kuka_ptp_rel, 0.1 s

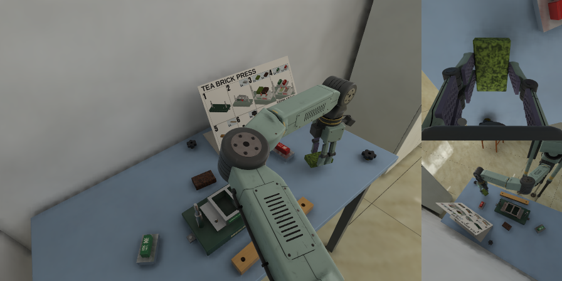R joints 15 105 94 85 75 87 22, 533 -486 73, 1 0 -100, 86 -51 1, 46. Torso joints 617. Base. Camera 326 114 665, 61 -45 -65, -67 -73 -12

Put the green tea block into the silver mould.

PTP_REL {A1 -3.52, A2 1.52, A3 -0.92, A4 4.14, A5 -1.44, A6 -0.27, A7 -7.26}
GRIP(42.9)
